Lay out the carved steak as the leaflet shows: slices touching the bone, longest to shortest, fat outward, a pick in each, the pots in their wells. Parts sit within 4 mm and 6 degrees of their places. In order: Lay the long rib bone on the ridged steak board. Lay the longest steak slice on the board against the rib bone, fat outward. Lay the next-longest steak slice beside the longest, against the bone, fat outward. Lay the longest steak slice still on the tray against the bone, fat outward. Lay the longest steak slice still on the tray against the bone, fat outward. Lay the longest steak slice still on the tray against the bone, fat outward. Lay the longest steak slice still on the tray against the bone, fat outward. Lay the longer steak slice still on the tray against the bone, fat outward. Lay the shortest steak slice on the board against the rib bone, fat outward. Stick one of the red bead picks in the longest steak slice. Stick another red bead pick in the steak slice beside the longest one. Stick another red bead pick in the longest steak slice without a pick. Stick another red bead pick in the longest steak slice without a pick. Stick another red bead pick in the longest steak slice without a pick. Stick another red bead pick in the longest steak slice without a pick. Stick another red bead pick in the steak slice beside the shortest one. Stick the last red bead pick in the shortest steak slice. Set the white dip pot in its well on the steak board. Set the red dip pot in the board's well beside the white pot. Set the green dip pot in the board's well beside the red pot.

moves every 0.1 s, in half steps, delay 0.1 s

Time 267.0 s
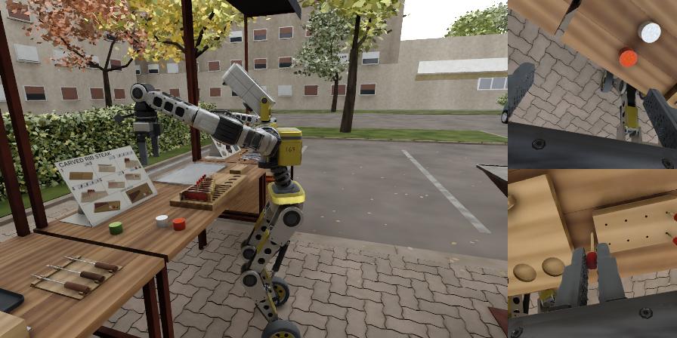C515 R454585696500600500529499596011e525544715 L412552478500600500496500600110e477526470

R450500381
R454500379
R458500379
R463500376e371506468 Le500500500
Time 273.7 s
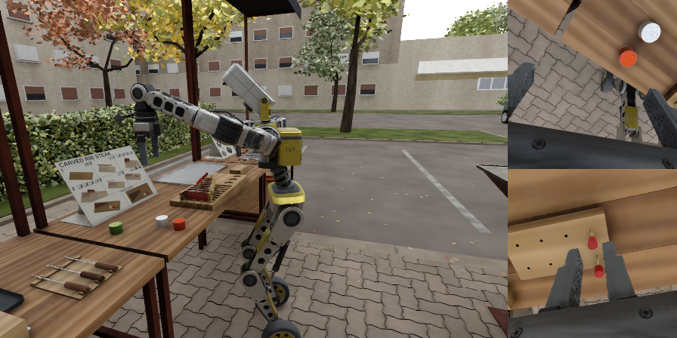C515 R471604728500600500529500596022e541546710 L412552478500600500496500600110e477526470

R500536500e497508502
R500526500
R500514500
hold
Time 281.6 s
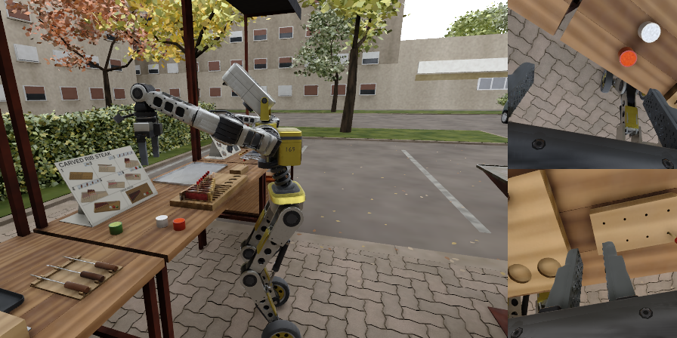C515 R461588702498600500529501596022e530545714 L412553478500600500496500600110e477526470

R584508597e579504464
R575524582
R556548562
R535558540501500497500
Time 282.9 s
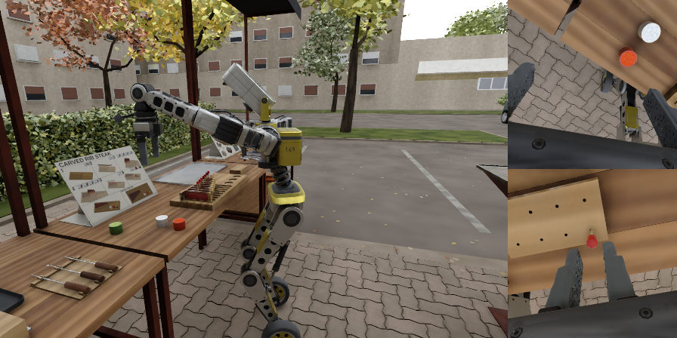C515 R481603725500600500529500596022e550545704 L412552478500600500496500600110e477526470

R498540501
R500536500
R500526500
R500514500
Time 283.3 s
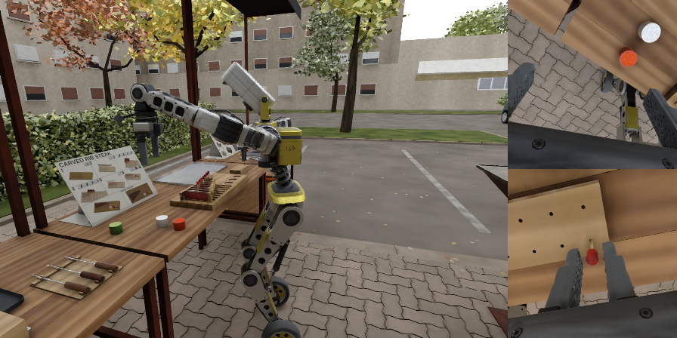C515 R481612725500600500529500596022e549547705 L412553478500600500496500600110e478526469

hold
hold
hold
R500498500500500500494
hold
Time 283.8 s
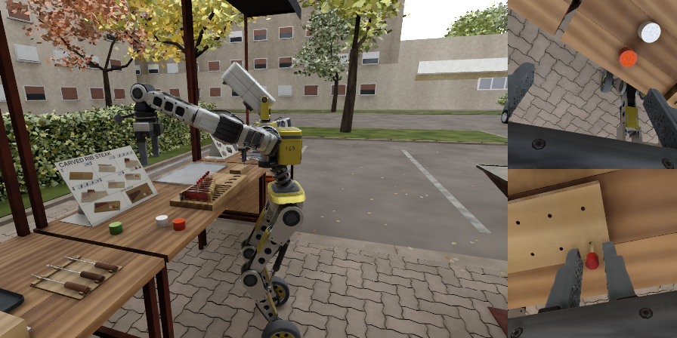C515 R481613725500600500529500596022e549547705 L412553478500600500496500600110e478526470

R500500500500500500495
hold
R500500500500500500497
hold
R500490500500500500497
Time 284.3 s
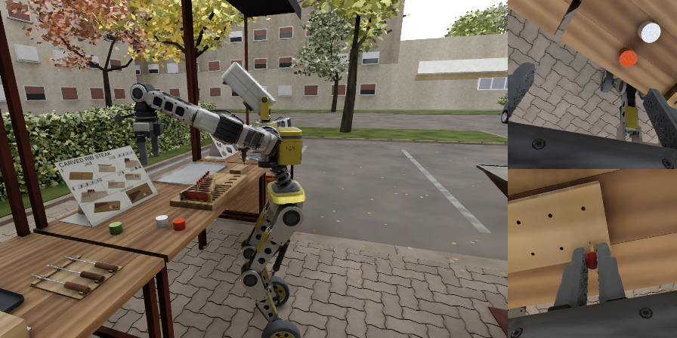C515 R481612725500600500529500596011e549547705 L412552478500600500496500600110e478526470

R500474500500500500497
R500448500500500500497e506500494
R500424500500500500497e505498497 Le501504502
R498408497500500500497e500496500
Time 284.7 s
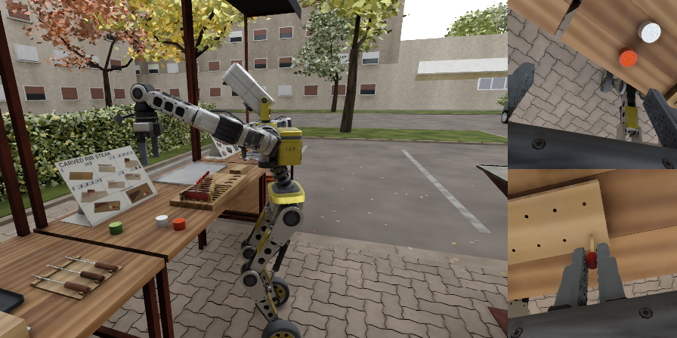C515 R481604725500600500529500596011e550546705 L412553478500600500496500600110e478526470

R492404491500500500497e491484505 Le500494500
R472422468500500500497e481468511
R444454431499500498497e456470523
R426480404499500498497e440488532
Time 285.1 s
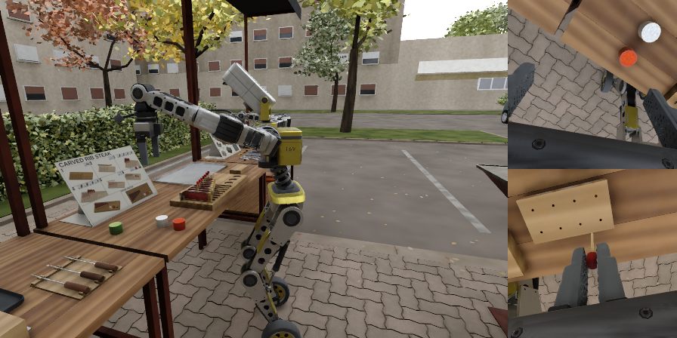C515 R477586720499600500530500596011e548543706 L412552478500600500496500600110e478526470

R422496392500500500497e421502536
R425500389500500500497e410504536
R427502385500500500497e394508533
R432502382498500501497e381520526
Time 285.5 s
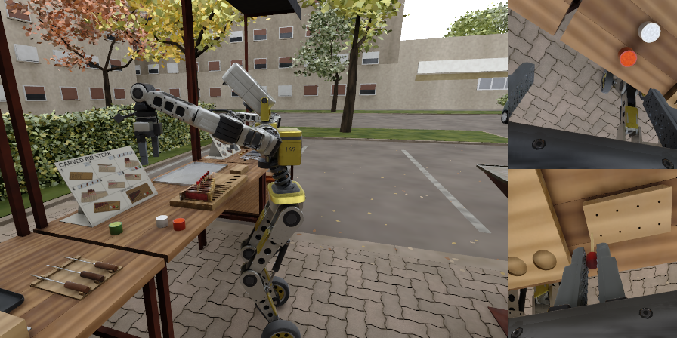C515 R460585697500600501530499596011e532541713 L412552478500600500496500600110e478526470

R438500379498500501497
R445500377498500501497
R451502374498500501497
R456500371500500500497
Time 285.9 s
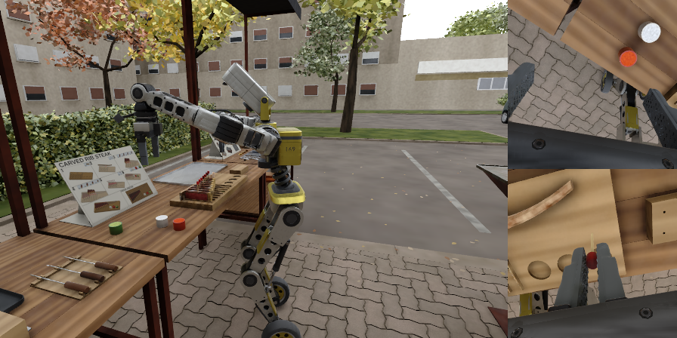C515 R447585671500600500529500596011e504546717 L412552478500600500496500600110e478526470

R462500370500500500497e349516453
R468500368498500501497
R473500368498500501497
R478508377498500501504e390502420
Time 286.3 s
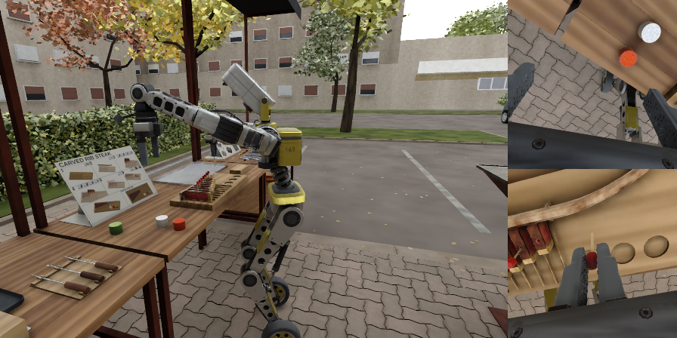C515 R439585642500600501529500596011e472550707 L412553478500600500496500600110e478526470

R484524396e417502423
R490534427e450508448
R495540464e480514477
R498532489e497516495
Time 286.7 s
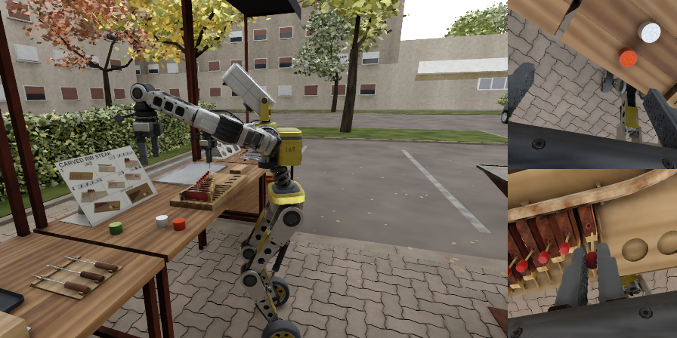C515 R436590623500600501529500596011e453551692 L412552478500600500496500600110e478526470

hold
hold
hold
hold
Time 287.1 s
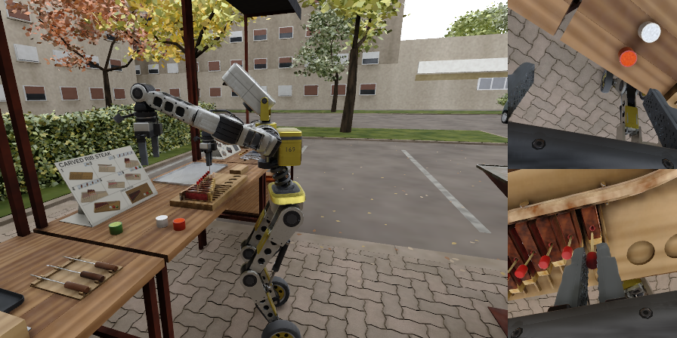C515 R436593622500600500529500596011e452553691 L412553478500600500496500600110e478526470

R500510500504500502500
R501518497508500507500
R503520498
R502520499
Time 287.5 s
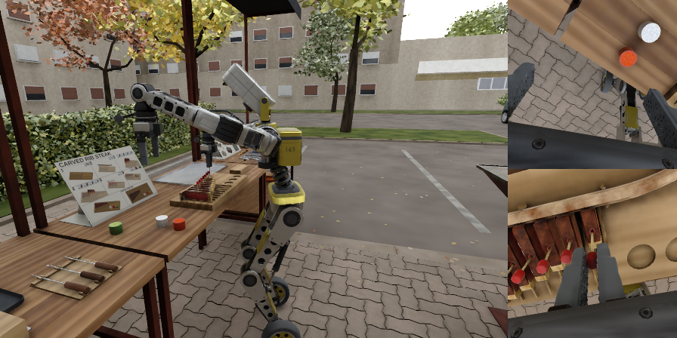C515 R436596622497600504529498596011e451553690 L412552478500600500496500600110e478526470

R501522502
R500526500
R500528500
R500526500
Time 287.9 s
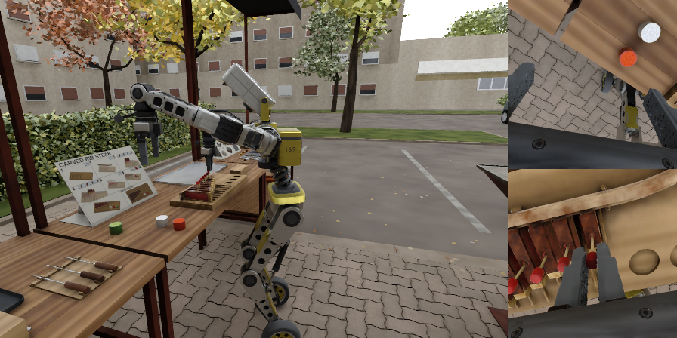C515 R437601622497600504529497596011e452556690 L412552478500600500496500600110e478526470

R498516501501500502500
hold
hold
hold
R500502500500500500511
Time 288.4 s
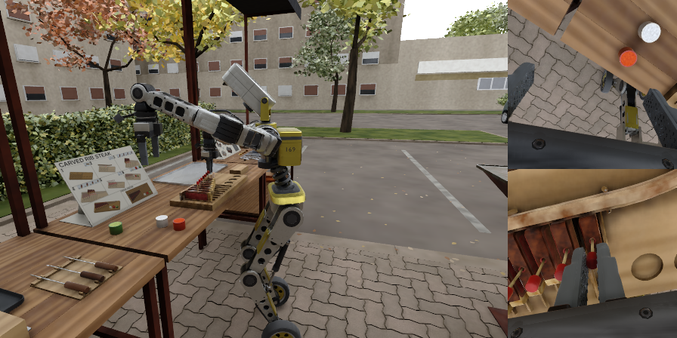C515 R436603622496600504529497596011e452557690 L412552478500600500496500600110e478526470

hold
hold
hold
R500492500
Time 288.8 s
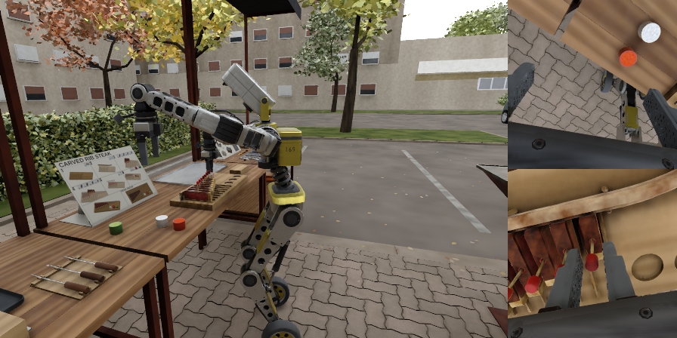C515 R436604622496600504529497596022e452557690 L412553478500600500496500600110e478526470

R500480500
R500468500
R500456500
R500454500
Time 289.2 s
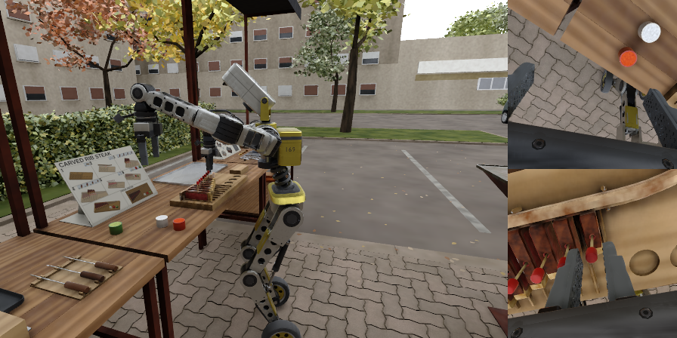C515 R436599622496600504529497596022e452556690 L412552478500600500496500600110e478526470

R500462500e496472498
R500478500e499476503
hold
hold
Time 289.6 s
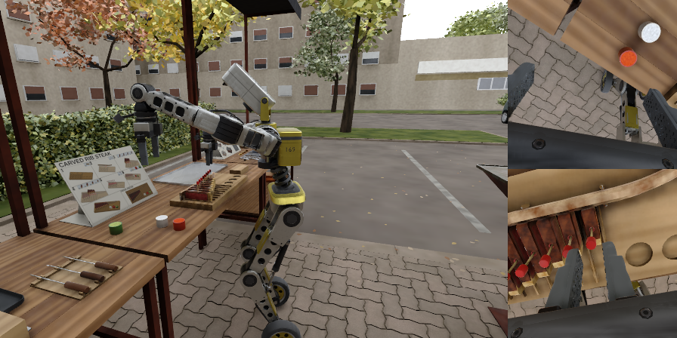C515 R436592622496600504529497596022e451550690 L412552478500600500496500600110e478526470

hold
R500500500
hold
B500500504
B500500512
B500500521
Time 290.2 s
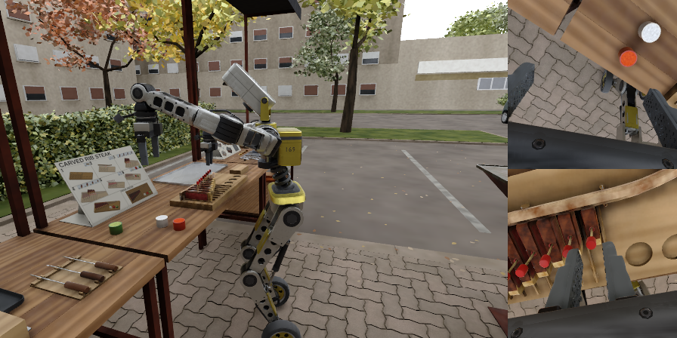C515 R436592622496600504529497596022e451550689 L412552478500600500495500600110e478526470

B500500529
L502500499 B500500536
B500500544
B500500551
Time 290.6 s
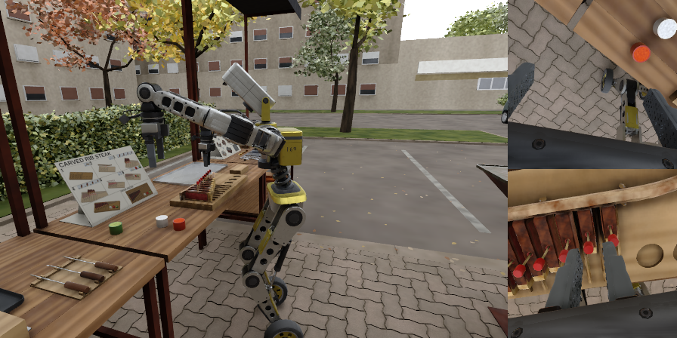C515 R434592614496600504521497598022e442550683 L422553469500600500487500599110e488526466

L501500497 B500500558
R499500498 B500500564
L502500499 B500500569
B500500573
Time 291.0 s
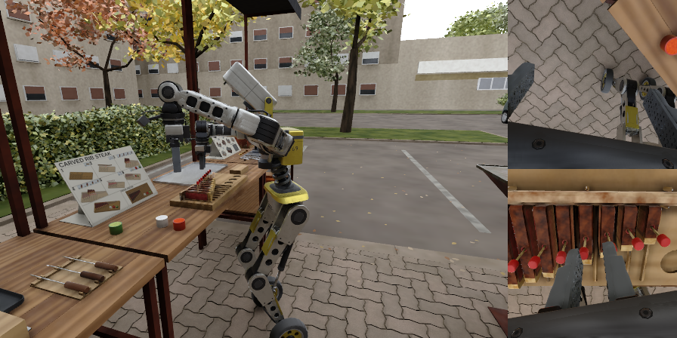C515 R430592599495600503504497600022e427550668 L444552453500600500470500596110e509526462

B500500576
R502500499 B500500579
B500500582
B500500583
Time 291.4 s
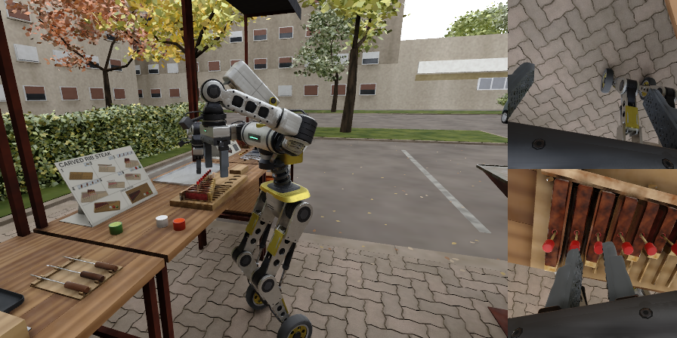C515 R430592577495600502481497598022e411550644 L476552438500600500449500586110e538526462

B500500583
B500500582
B500500581
B500500578
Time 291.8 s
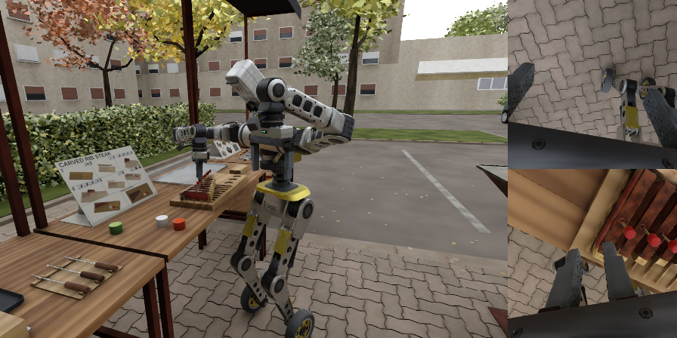C515 R436592554495600500457497590022e401550614 L515552431500600500430500571110e569526470

B500500575
B500500571
B500500567
B500500561
